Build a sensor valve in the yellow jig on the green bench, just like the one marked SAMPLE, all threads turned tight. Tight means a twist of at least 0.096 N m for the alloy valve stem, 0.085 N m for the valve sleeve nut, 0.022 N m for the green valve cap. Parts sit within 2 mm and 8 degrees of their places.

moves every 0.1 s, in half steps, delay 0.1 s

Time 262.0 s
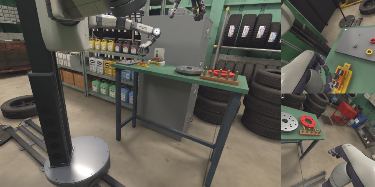C522 R544478419500600500598500521096t515488623i521606624m504606625r487607622l472604602e487474352 L507541567500600500593500537002t517466607i518443608m507456566r490458559l479459553e455475581

Lt500499500i500501500m500499498r500500499l500500499
L500500500500496500500t500502500i500498500m500500498
L502500500500488500500t500504500i500496500
L502500500500466498500t500506501i499493499m500500501r500500501l500500501e491496509
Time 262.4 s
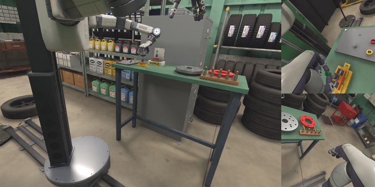C522 R544478419500600500598500521096t515488623i521606624m504606625r487607622l472604602e487474352 L507541567500600500592500540005t518468607i518441608m507456565r490458558l478459553e455475581

L502500502500428498500t500503500m500500505r500500502l501502503
L500500502500394500500t500500499m500500506
Re500502500 L500502502498378500500t500498499i500499500m499500506r500503504l501502503e426506554
L501500504498374500500m499500505r500502504l500500502
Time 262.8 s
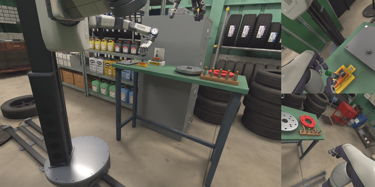C522 R544478419500600500598500521096t515488623i521606624m504606625r487607622l472604602e487474352 L507541567500600501563499578010t518471607i517435608m507456570r490458560l479461555e450475585

L501498504498372498500i500501500l500500502e399490558
Re498496498 L500498502500370500500m500500502r500500502l500500502
L500498500500372500500r500500502
L500498500498378498500l500500502
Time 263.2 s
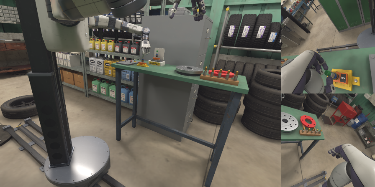C522 R544478419500600500598500522096t515488623i521606624m504606625r487607622l472604602e487474352 L508541568499600501486499599009t518470606i518436608m506457574r490460564l479461558e432474595

L498500502497388496500e409488526
L498500502500400498500r500499501
L498500500500412498500
L500500498500418500500
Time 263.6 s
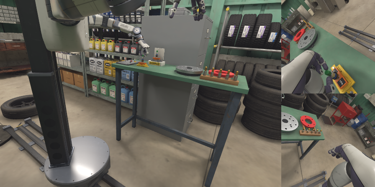C522 R544478419500600500598500522096t515488623i521606624m504606625r487607622l472604602e486473352 L507541568500600500420499560009t518470606i518436608m506457574r490460566l478461560e413471601

L498500498500424500500
L498500498500426500500e484500502
L498500500500424500500e488518504
L500500502500420500500
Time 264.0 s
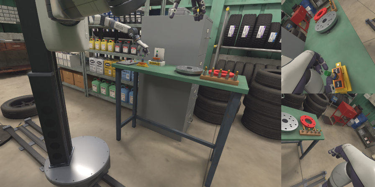C522 R544478419500600500598500521096t515488623i521606624m504606625r487607622l472604602e486473352 L507541568500600500403500522009t518470606i518436608m506457574r490460566l478461560e410470602

L501498504500416498500
L500498502500408498500
L500498500500398498500
L502500500500388500500
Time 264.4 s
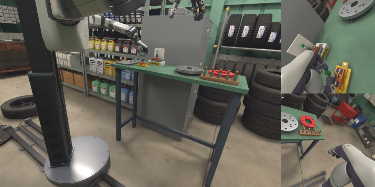C522 R544478419500600500598500521096t515488623i521606624m504606625r487607622l472604602e486473352 L506541568500600499409500459009t518470606i518436608m506457574r490460566l478461560e415472601

L500500500500380502500
L500500498500374502500e616490459
L500500498502372502500
L499500496502372502500
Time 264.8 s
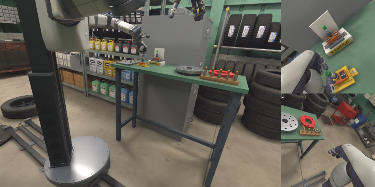C522 R544478419500600500598500521096t515488623i521606624m504606625r487607622l472604602e487474352 L507541568501600499466499406009t518470606i518436608m506457574r490460566l478461560e434471595

L497500496500372502500e594510447
L497502496499372504500e582494447
L499502496499374504500e573468444
L501498496500402502500e556462452
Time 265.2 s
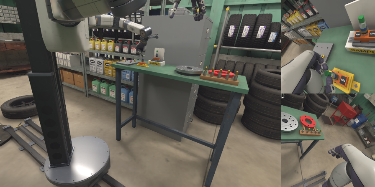C522 R544477419500600500598500521096t515488623i521606624m504606625r487607622l472604602e487474352 L506541567500600499546499411009t518470606i518436608m506456574r490460566l478461560e450471585

L502496498502446502500
L500498500500482500500
hold
hold
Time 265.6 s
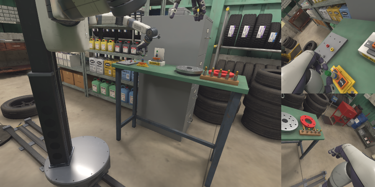C522 R544478419500600500598500521096t515488623i521606624m504606625r487607622l472604602e487474352 L506541567500600500566500425009t518470606i518436608m506456574r490460566l478461560e454468581

hold
Lt500499500i500501500
Lt500495500i501505500
hold
